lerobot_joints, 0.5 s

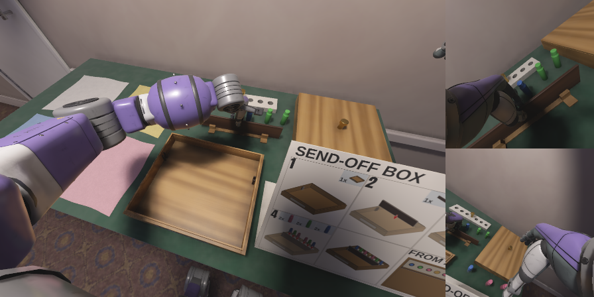R joints 114 57 -47 125 -103 108 -122, 447 -208 1169, 0 0 -100, 100 0 0, 96, tips 15 -12 123, 21 106 124, 4 106 125, -13 107 122. L joints 83 33 -70 94 30 -71 61, 591 101 837, 0 0 -100, -100 0 0, 1, tips 16 -37 124, 22 -53 125, 4 -53 124, -12 -51 122. Torso joints 421. Base. Head 18 55. Camera 159 22 1291, 54 18 -82, 31 -95 0
{"right_j1.pos": 114.4, "right_j2.pos": 57.0, "right_j3.pos": -47.0, "right_j4.pos": 124.9, "right_j5.pos": -102.6, "right_j6.pos": 107.8, "right_j7.pos": -122.0, "right_grip.pos": 100, "right_thumb_x.pos": 14.9, "right_thumb_y.pos": -12.0, "right_thumb_z.pos": 123.1, "right_index_x.pos": 21.1, "right_index_y.pos": 105.6, "right_index_z.pos": 124.2, "right_middle_x.pos": 3.9, "right_middle_y.pos": 106.3, "right_middle_z.pos": 125.3, "right_ring_x.pos": -12.5, "right_ring_y.pos": 106.7, "right_ring_z.pos": 121.6, "left_j1.pos": 83.0, "left_j2.pos": 33.1, "left_j3.pos": -70.3, "left_j4.pos": 94.1, "left_j5.pos": 30.3, "left_j6.pos": -71.4, "left_j7.pos": 60.6, "left_grip.pos": 1, "left_thumb_x.pos": 16.0, "left_thumb_y.pos": -36.9, "left_thumb_z.pos": 123.8, "left_index_x.pos": 21.6, "left_index_y.pos": -53.1, "left_index_z.pos": 125.1, "left_middle_x.pos": 3.6, "left_middle_y.pos": -52.7, "left_middle_z.pos": 124.3, "left_ring_x.pos": -12.3, "left_ring_y.pos": -51.1, "left_ring_z.pos": 121.9, "t1.pos": 420.6, "forward.pos": 0.0, "left.pos": 0.0, "turn_left.pos": 0.0, "pan.pos": 18.0, "tilt.pos": 55.1}

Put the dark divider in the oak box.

{"right_j1.pos": 114.4, "right_j2.pos": 57.0, "right_j3.pos": -47.0, "right_j4.pos": 124.9, "right_j5.pos": -102.6, "right_j6.pos": 107.8, "right_j7.pos": -121.9, "right_grip.pos": 100, "right_thumb_x.pos": 14.9, "right_thumb_y.pos": -12.0, "right_thumb_z.pos": 123.1, "right_index_x.pos": 21.1, "right_index_y.pos": 105.6, "right_index_z.pos": 124.3, "right_middle_x.pos": 3.9, "right_middle_y.pos": 106.3, "right_middle_z.pos": 125.3, "right_ring_x.pos": -12.6, "right_ring_y.pos": 106.7, "right_ring_z.pos": 121.6, "left_j1.pos": 85.4, "left_j2.pos": 33.7, "left_j3.pos": -68.3, "left_j4.pos": 96.8, "left_j5.pos": 33.0, "left_j6.pos": -75.4, "left_j7.pos": 59.5, "left_grip.pos": 0, "left_thumb_x.pos": 17.1, "left_thumb_y.pos": -52.9, "left_thumb_z.pos": 117.7, "left_index_x.pos": 20.0, "left_index_y.pos": -43.7, "left_index_z.pos": 121.2, "left_middle_x.pos": 4.7, "left_middle_y.pos": -50.1, "left_middle_z.pos": 122.9, "left_ring_x.pos": -11.8, "left_ring_y.pos": -48.3, "left_ring_z.pos": 120.7, "t1.pos": 420.6, "forward.pos": -0.3, "left.pos": 0.3, "turn_left.pos": 0.0, "pan.pos": 18.0, "tilt.pos": 55.1}
